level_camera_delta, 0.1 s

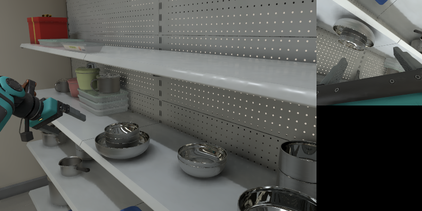R -291 291 861, 52 57 64, -84 49 24, 110. Camera 430, 0 26 97, 100 0 0

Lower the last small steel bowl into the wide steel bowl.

R498500500500500500500
